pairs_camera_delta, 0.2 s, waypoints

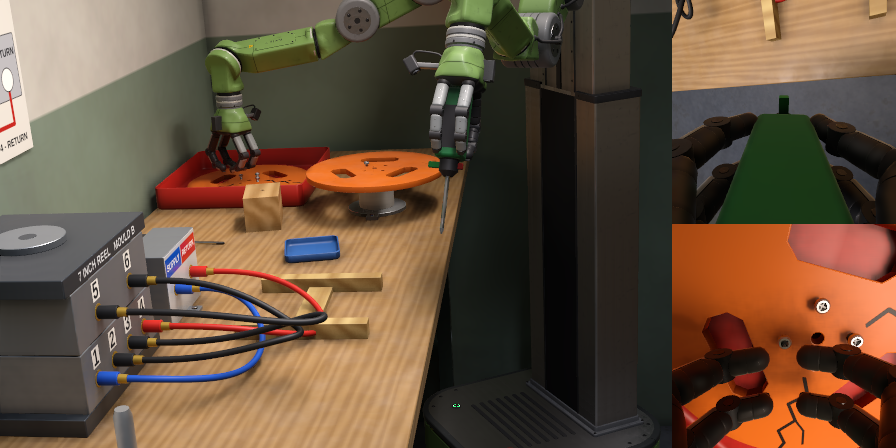R -234 -120 2387, 4 97 26, 76 14 -64, 17, tips 18 -17 131, 18 16 131, -18 16 131, -18 -16 131. L 174 -113 1547, -13 99 -9, 30 12 95, 35, tips 19 25 146, 18 -26 146, -18 -25 146, -18 24 146. Base. Camera 617, -7 -95 -30

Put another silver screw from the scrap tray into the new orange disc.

R: position x=+2 y=+8 z=+2 grip=-1 thumb thumb_x=+0 thumb_y=+1 thumb_z=+0 index index_x=+0 index_y=+0 index_z=+0 middle middle_x=+0 middle_y=+0 middle_z=+0 ring ring_x=+0 ring_y=+0 ring_z=+0 | L: position x=+0 y=-1 z=+0 rotation rx=+0.1 ry=+0.0 rz=+0.0 grip=-15 thumb thumb_x=-1 thumb_y=-36 thumb_z=-18 index index_x=+3 index_y=+49 index_z=-29 middle middle_x=+3 middle_y=+48 middle_z=-29 ring ring_x=+3 ring_y=-47 ring_z=-29 | base forward=+0 left=+0 turn_left=+0.0
